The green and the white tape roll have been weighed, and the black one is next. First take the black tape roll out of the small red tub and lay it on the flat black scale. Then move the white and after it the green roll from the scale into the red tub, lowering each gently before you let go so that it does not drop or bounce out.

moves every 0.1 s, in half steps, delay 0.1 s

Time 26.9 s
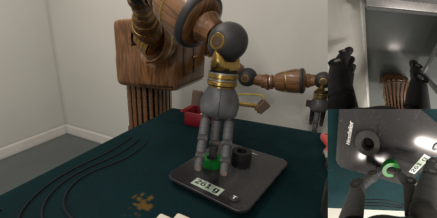C517 R526563374491599496478494403007t500490645i523599632m500515646r477603629e484469438 L681617533500600500446500416126t500576645i523426647m500426647r477426647e609561580

R500500500t500504498i500495504r500492506
Ri500496503m500493498r500493506
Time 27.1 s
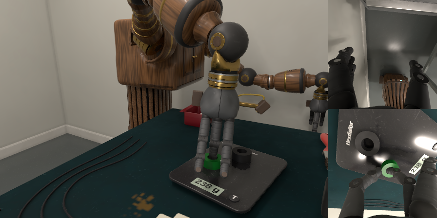C517 R526563374491600497478495403006t500490644i523594636m500514646r477597634e485469438 L681616533500600500446500416126t500576645i523426647m500426647r477426647e609561580

Ri500498501r500494505
Rr500493504
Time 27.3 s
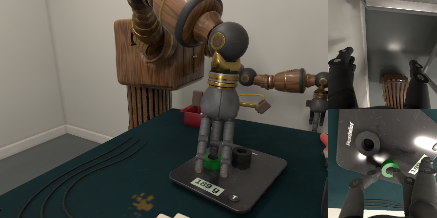C517 R527563374491600497478495403006t500490644i523591639m500514646r477595636e485469438 L681617533500600500446500416126t500576645i523426647m500426647r477426647e609561580

R497496501i500501499r500495503
R497482501 L499498502
